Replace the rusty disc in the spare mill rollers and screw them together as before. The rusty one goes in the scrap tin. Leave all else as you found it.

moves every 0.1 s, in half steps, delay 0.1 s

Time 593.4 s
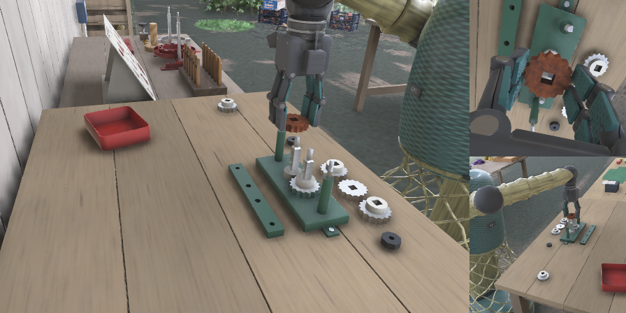C530 R529565405500600500595500532055e536502525

R404498550500492500500e490518537
R404500550500492500500e491518533
R402500548500492503500e494514527
R402500548500492503500e494516521
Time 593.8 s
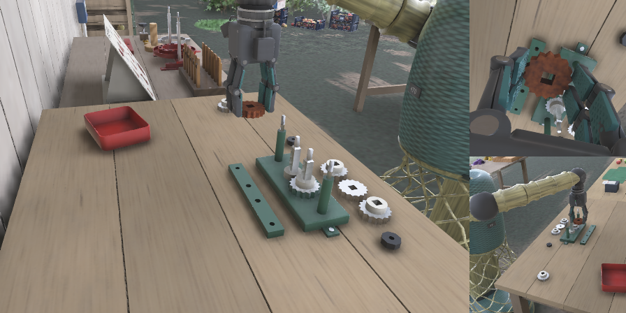C530 R508564415501600500593499538055e534506533

R402498548501494501500e495518520
R401498550500494500500e493518513
R402500548499492501500e493518510
R402500548500492503500e495518506
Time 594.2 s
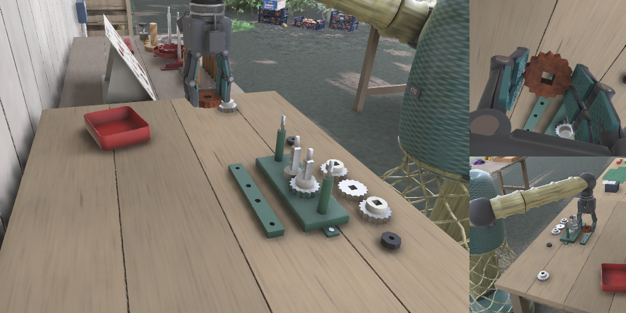C530 R486564426501600500590499543055e533510537

R402498548501492501500e497514497
R402498548501492501500e495514490
R402498548500492503500e494518486
R404500547500492503500
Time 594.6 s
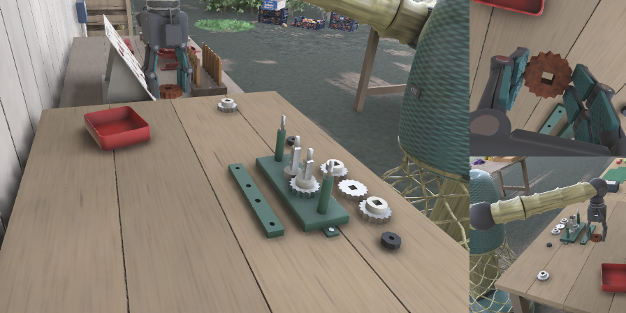C530 R465564437501600500588499548055e531514537

R404500547501492501500
R402502545501494501500
R409520541500494503500e496532455
R422548536
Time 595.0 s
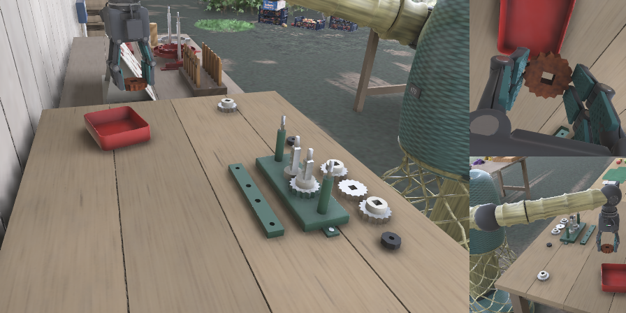C530 R444564447501600500585499553055e531518529

R444566527
R471566514
R492546500
R500520497
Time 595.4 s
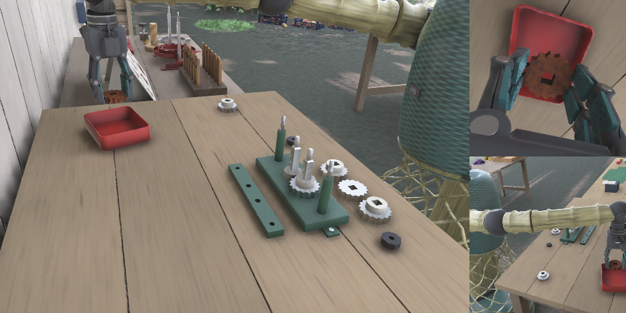C530 R431577454500600500584500555055e529527523

hold
hold
hold
hold
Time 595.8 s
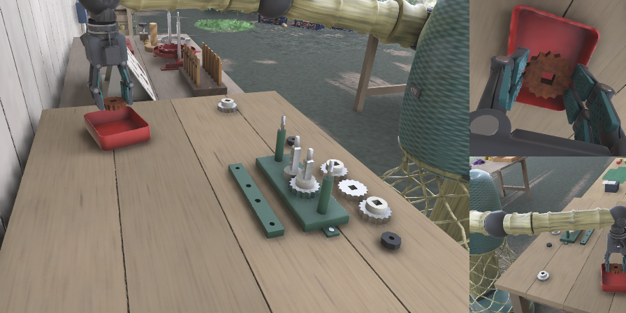C530 R431580454500600500584500555055e529528524

hold
R503496497
hold
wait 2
R504526493500498500500
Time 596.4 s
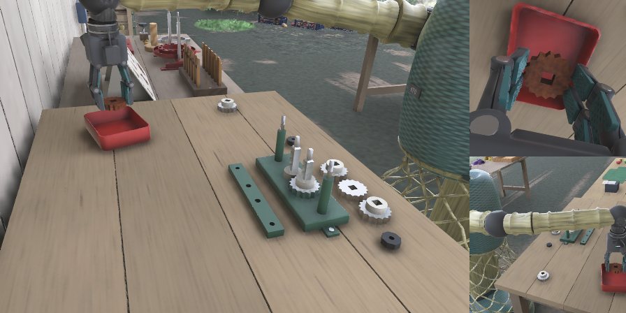C530 R431579453500600500584500555055e529528523

R505554486e496534502
R504570490
R500570497
R501550501
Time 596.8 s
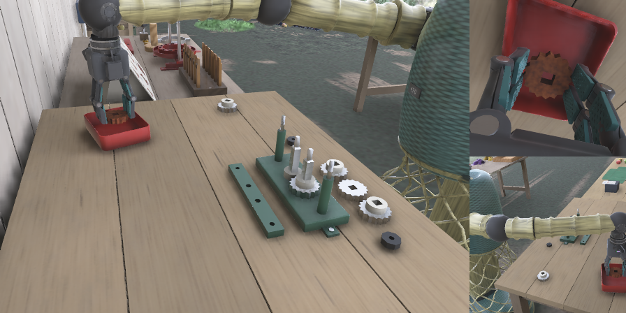C530 R432589451500600500583500555055e528533524

R503532500
R501512499
hold
hold
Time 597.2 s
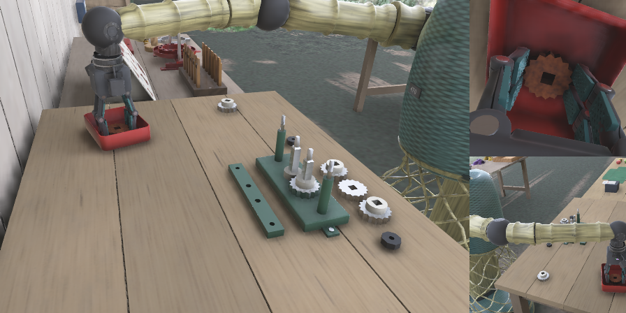C530 R432597451500600500583500555055e528537524

R500506500500500500510
hold
hold
hold
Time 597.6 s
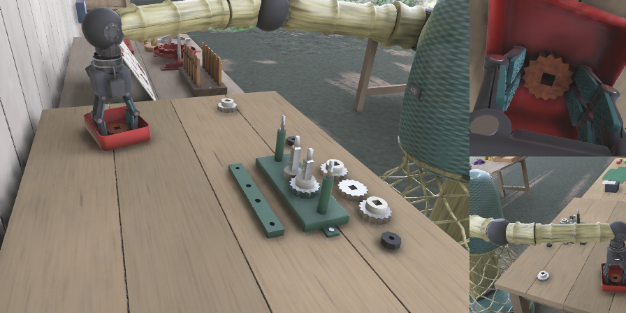C530 R432597451500600500583500555065e528537524

R503482500
R501456499500504500500
R512436508500514500511e500466517
R532432522500526500500e500460558
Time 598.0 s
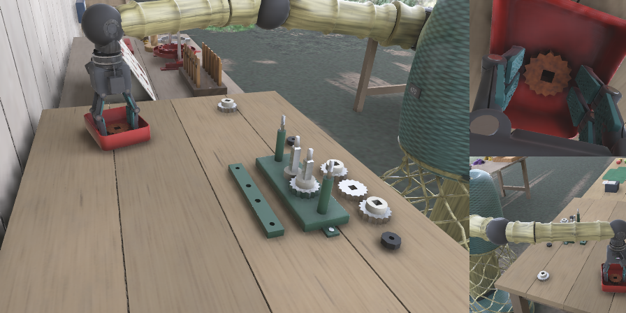C530 R432594451500600500584500554065e528535524

R554450539500534500500e501458598
R574474553499536499500e507466627
R588494561499536499500e510472633
R591500564499536499500e516474625
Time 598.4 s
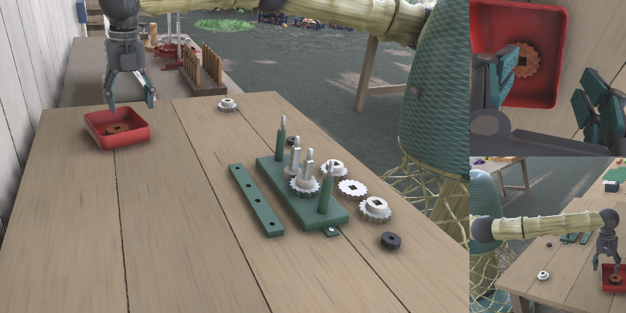C530 R440583457499600500593501537076e529526543

R592500562500536497500e523478615
R591498561500538497500e527482608
R590500562500538497500e530482600
R590500562500536497500e534482595
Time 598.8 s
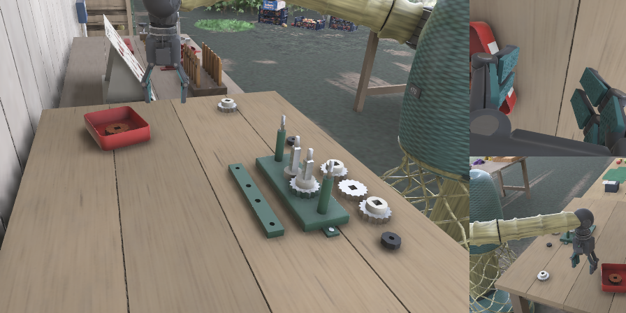C530 R462583472499600500600501507076e534521569

R592500562500536497500e537484592
R590500562500536497500e539488589
R590500562500536497500e542488584
R590504562500532497500e545488581
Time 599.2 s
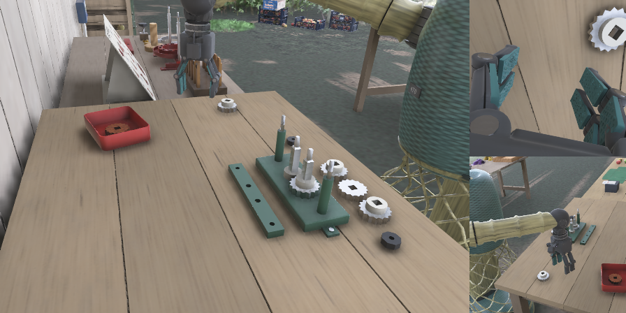C530 R481583485499600500598501480076e542517590

R579510553500524497500e540496571
R561518541e528506552
R536520526e518508533
hold
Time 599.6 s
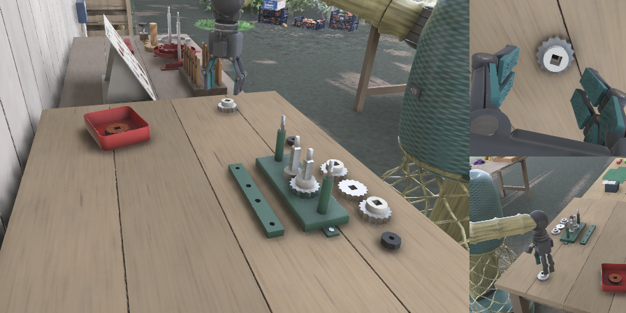C530 R497585496499600500593501464076e551516605

hold
R500500497
R501500499
R500516500
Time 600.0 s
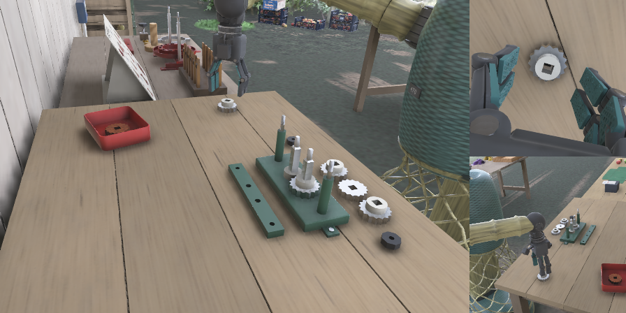C530 R500587498500600500593500464076e551516606

R500544500
R501558499500500500494e490528496
R501550499e493528502
R500530500e496514499
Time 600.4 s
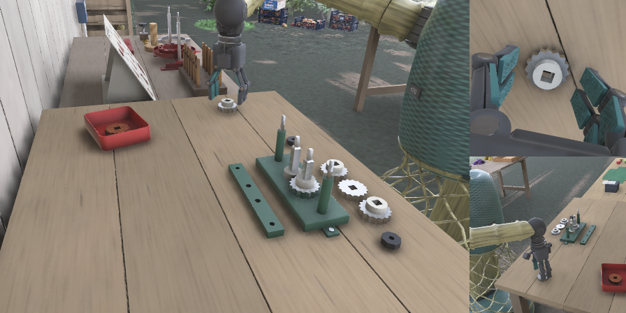C530 R500594498500600500593500464076e550520606

R501512499e497506497
hold
hold
R500500500500500500460
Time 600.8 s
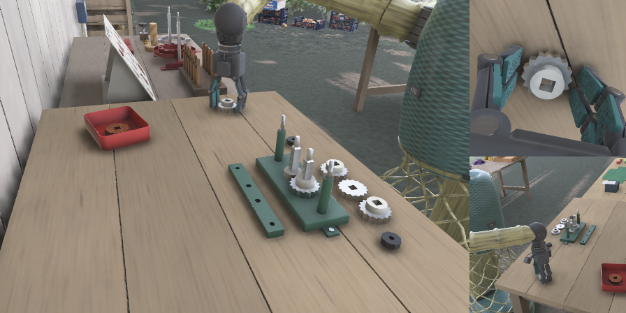C530 R500598498500600500593500464070e550522606

R500500500500500500460
R500500500500500500460
R500500500500500500460
R500500500500500500490
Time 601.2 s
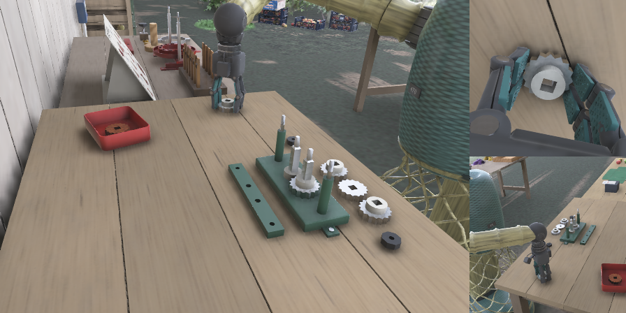C530 R500598498500600500593500464055e550522606

R500500500500500500490
R500500500500500500490
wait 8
R500472500
R500440500500496500500e509474503
R500410500500490500500e511464502
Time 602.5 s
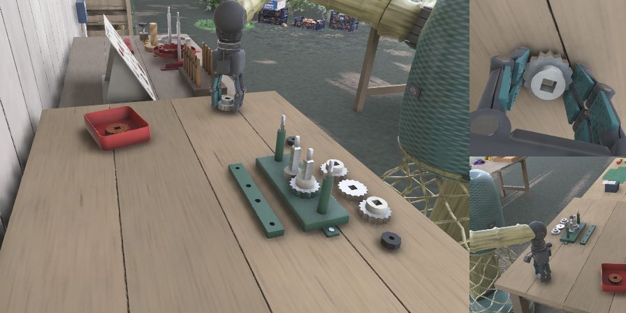C530 R499595498500600500593500464055e550521606

R501394496500486500500e511458497
R507392484500484500500e507456487
R512402467500482500500e499458475
R521428440503482500500e486462454
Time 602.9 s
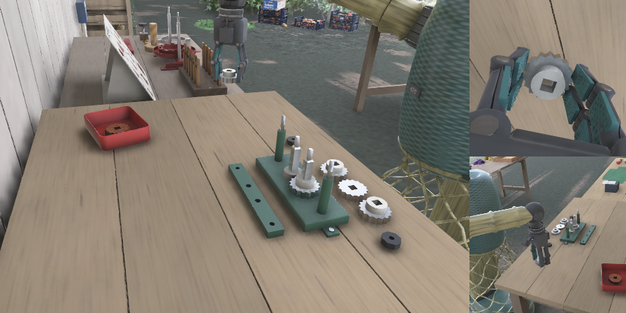C530 R500573496500600500597500474055e552512606

R529454414501482501500e474472437
R534480400500482500500e468482429
R537492397499484499500e468484423
R537500397500484500500e468488420
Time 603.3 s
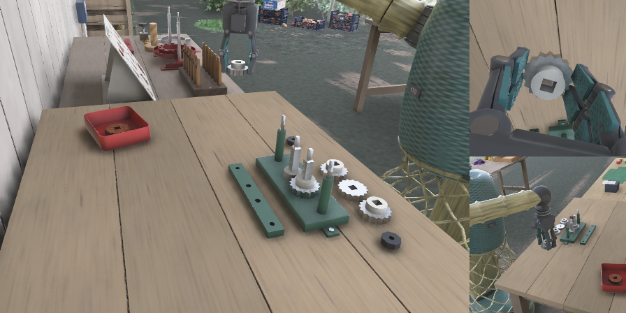C530 R507565478500600501599500488055e548506593

R537498397500482500500e471490420
R537498397500482500500e474492417
R537498400499482499500e476494414
R537500400497482500500e479494414
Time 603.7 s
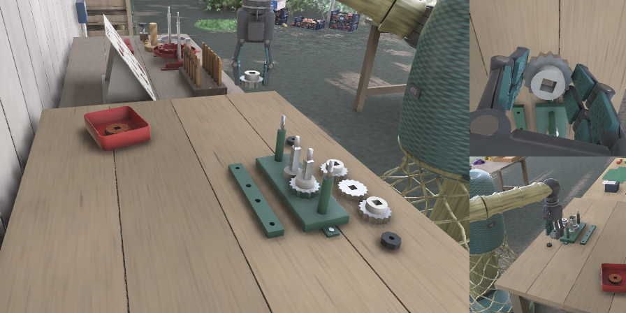C530 R515565455500600501600500501055e541503575

R537498397499484501500e482496411
R537498397499484501500e483498407
R537498397500482500500e487498406
R535500399500482500500e492498404
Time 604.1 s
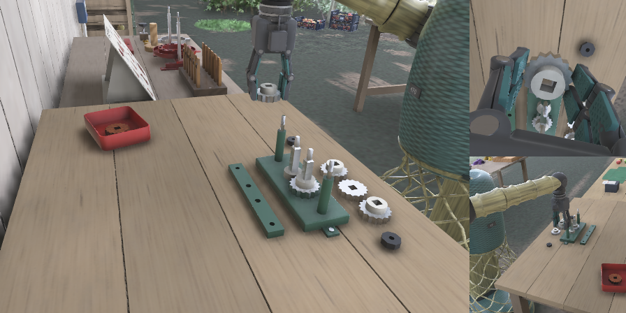C530 R522565433500600501599500513055e537502555

R538500398499482499500e496502405
R538498398497484500500e499502405
R534498403499484501500e502504408
R528508424499488501500
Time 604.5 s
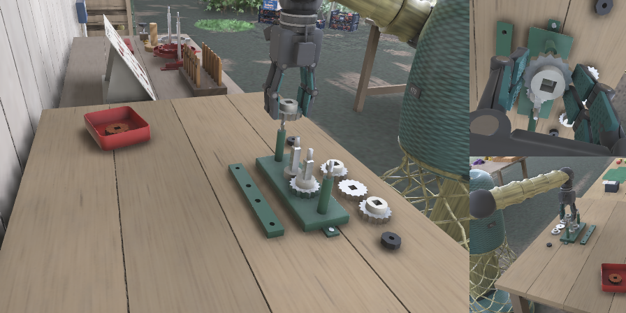C530 R530565411500600501597500526055e535503534

R518520451
R508514480
R501504496
R499498501500498500500
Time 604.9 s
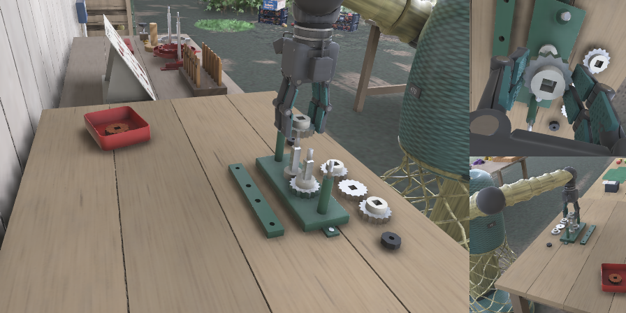C530 R533568402500600500595500530055e536504522

hold
R500498500500500500500
R500500500
R501518501e494516500
R503538500
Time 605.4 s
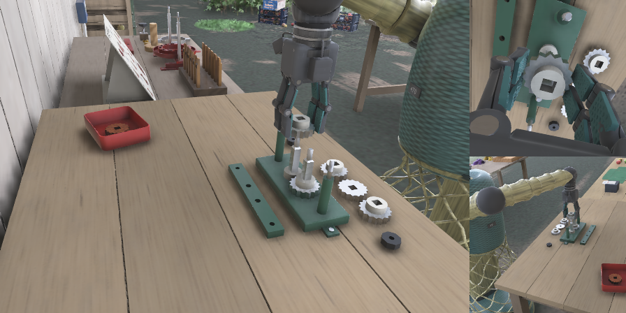C530 R533568402500600500595500531055e536504522

R500544500
R500538500
R501532501e494518497
R500534500e493522499
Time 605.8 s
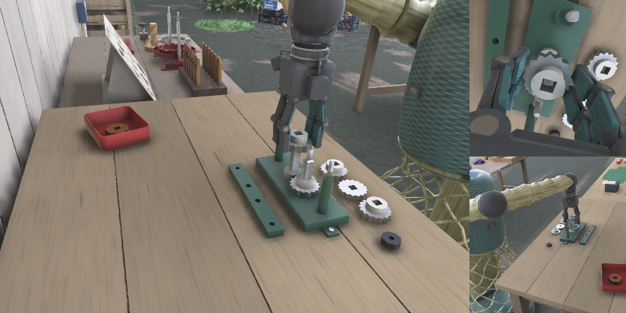C530 R533576402500600500595500531055e534508522

R500542500e493524499
R501548501e493524496
R500540500
R500528500
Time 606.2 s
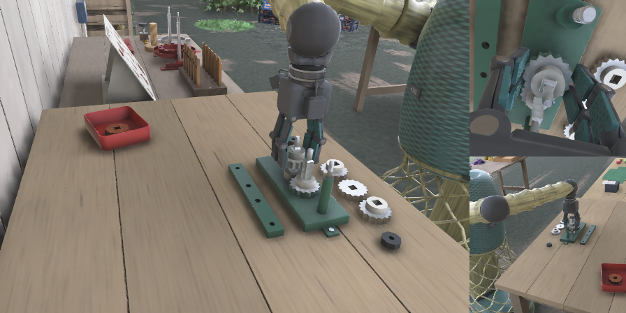C530 R533586402500600500595500531055e533513521

R501514501
hold
hold
R500502500500500500514
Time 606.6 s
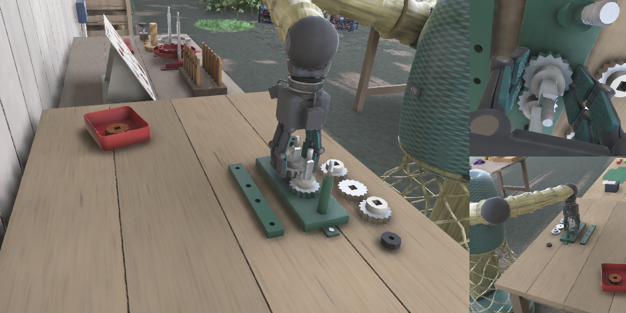C530 R533590402500600500595500531055e532514521

hold
hold
hold
R503484500
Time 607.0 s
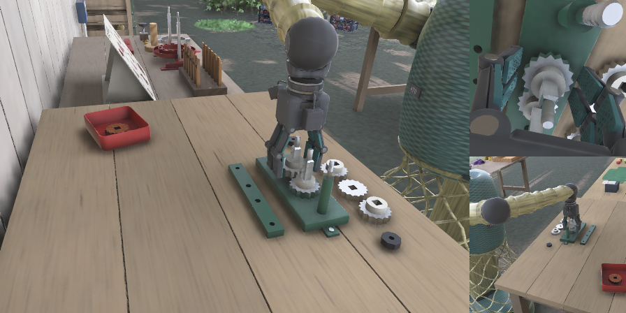C530 R533590402500600500595500531069e532515521

R500458500e506480503
R500430500e509470505
R500410500e511462505
R514408491500500500507e515456495
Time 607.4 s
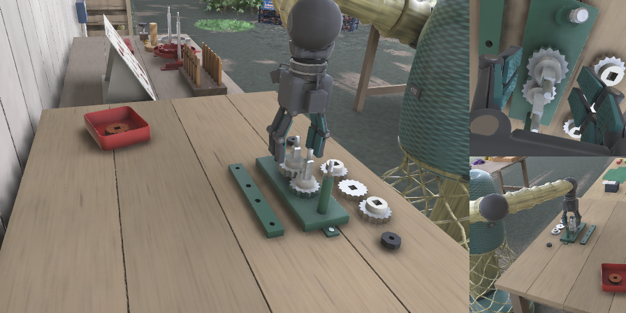C530 R533580402500600500595500531069e533511522

R536420476e519456477
R560446460e519466460
R578476450e518478446
R585496445e518486440
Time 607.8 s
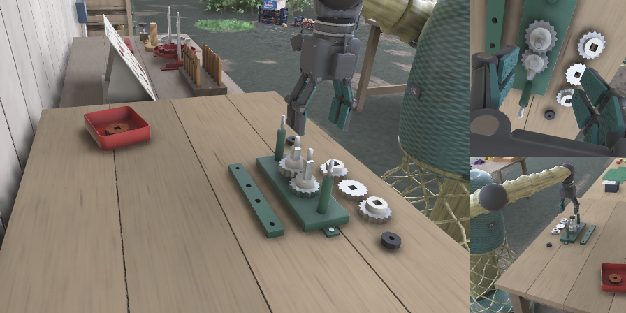C530 R543565396500600500595500531076e537502518

R586502444e519490436
R585512445500502500500e519494436
R579530448e517504439
R562556460e508520447
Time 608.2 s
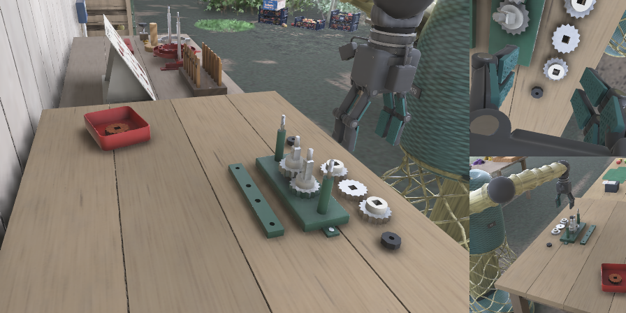C530 R561567384499600501595500530076e541499504

R539580476e498534465
R518584490e492538479
R506572497e491534489
R501546501
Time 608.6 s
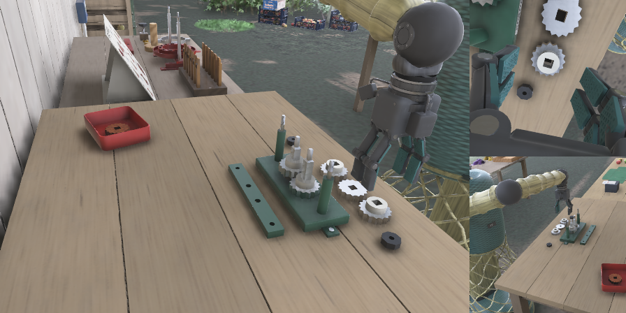C530 R568583379499600501595500530076e542505495

R500518500
hold
hold
R500528500
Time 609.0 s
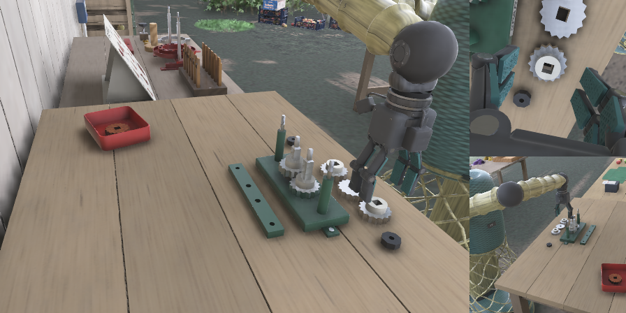C530 R569587379500600500595500530076e541508494

R500556500500500500494e493528493
R500558500e491532495
R500540500
R501520501
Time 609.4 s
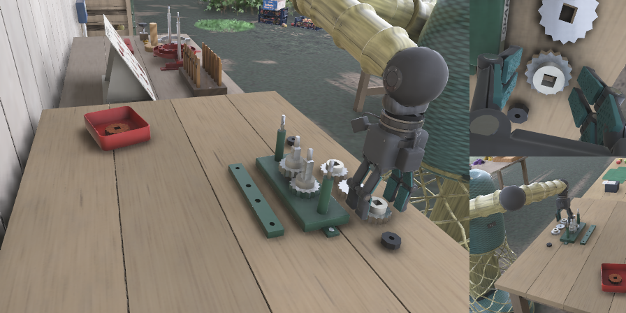C530 R568597379500600501595500530070e540512493

hold
hold
R500500500500500500460
R500500500500500500460
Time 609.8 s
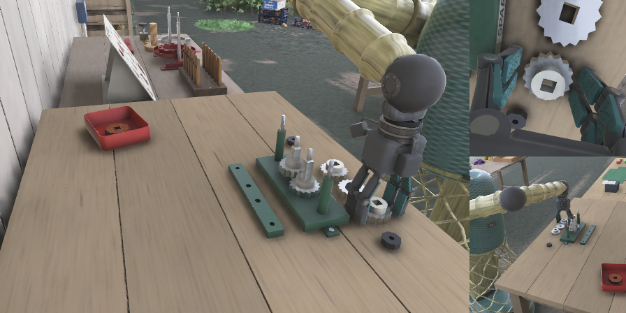C530 R568599379500600500595500530070e540513493

R500500500500500500460
R500500500500500500460
R500500500500500500490
R500500500500500500490
R500500500500500500490
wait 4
R500470500
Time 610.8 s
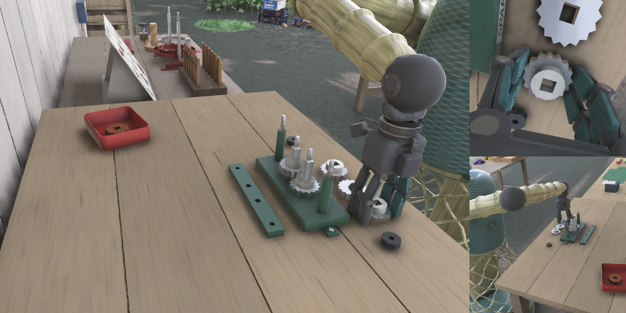C530 R568599379499600500595500530055e540513493

R500436500e506472508
R501406501e509462511
R497394503e510456515
R483390506e511454521
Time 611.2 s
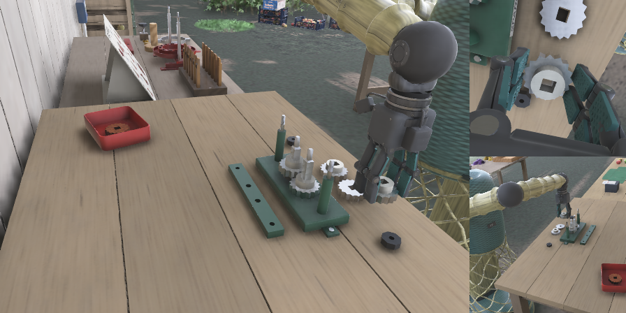C530 R568584379499600500595501530055e541508495

R465402511e506462525
R436430522e495480537
R410460531e487496546
R398484536e483508547
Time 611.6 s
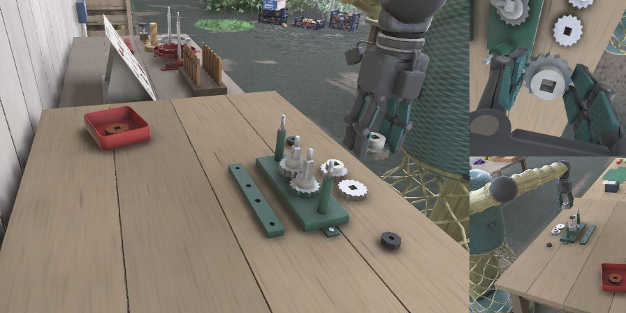C530 R558566383500600500595500530055e542500501

R399496534500498500500e483514542
R423510526e485516530
R450522518e489516517
R475516509
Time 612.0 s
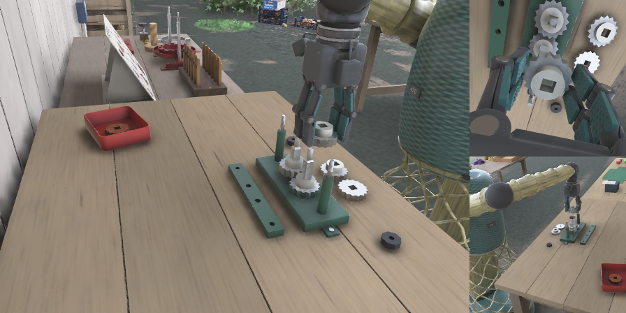C530 R540566389501600500595499531055e538503509

hold
hold
hold
R501524499
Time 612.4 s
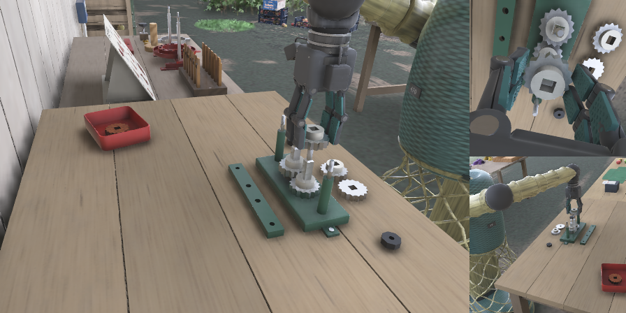C530 R537568390500600500595500531055e538504511

R501546499
R503550500e491526497
R501542501e492524500
R501540501e493522499
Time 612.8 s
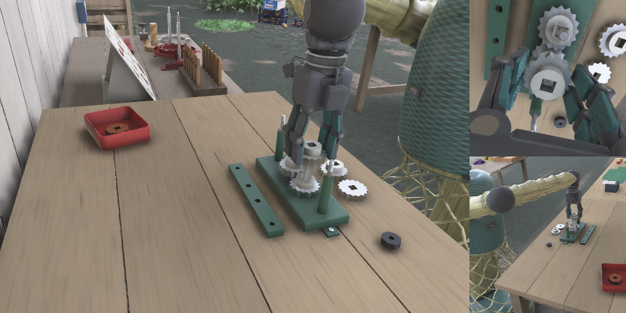C530 R537577390500600500595500531055e537507510

R500538500e494520497
R501536499e494520497
R500530500
R501516501
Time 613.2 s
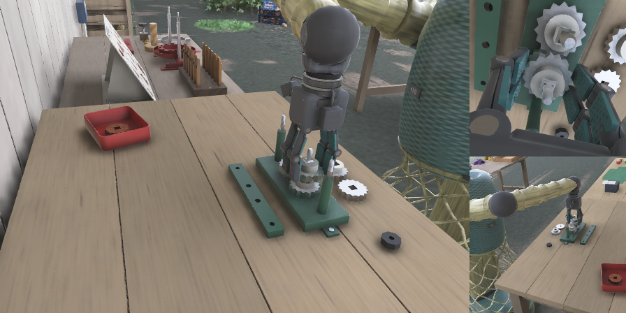C530 R537585390500600500595500531055e535512510

hold
hold
R500500500500500500514
hold
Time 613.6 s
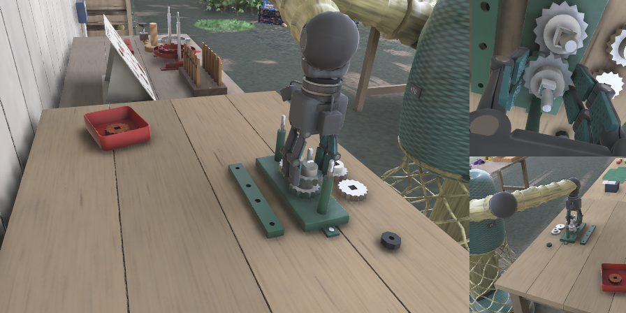C530 R537586390500600500595500531055e535513510

hold
hold
R500496500
R500468500
